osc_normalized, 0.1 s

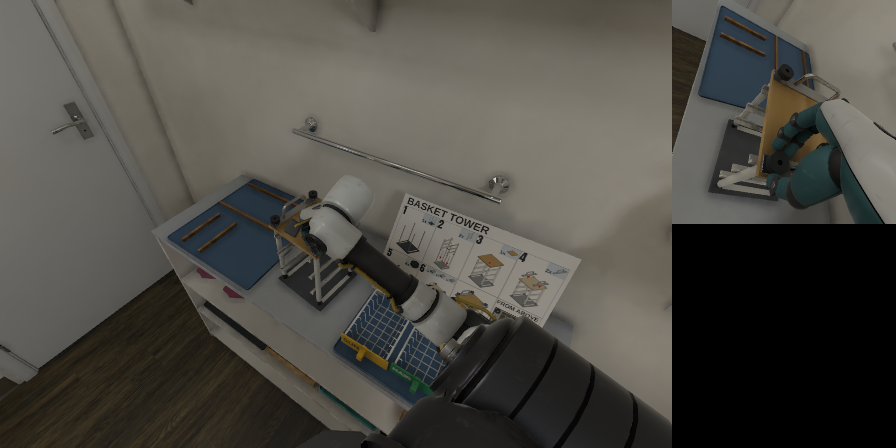R 447 -364 256, 0 -1 -100, 98 -17 0, 25, tips 14 27 124, 24 67 125, 6 66 125, -10 40 61, -22 40 55. Base. Head -43 43. Camera 51 -60 786, 53 -50 -68, -68 -73 0

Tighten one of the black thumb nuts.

[-0.004, 0.000, 0.001, 0.000, 0.003, 0.292, 0.46, 0.000, 0.000, 0.000, 0.000, 0.000, 0.000, 0.000, 0.000, 0.000, 0.000, -0.003, 0.007, 0.000, 0.000, 0.000, 0.000, 0.000, 0.000, 0.000, 0.000]
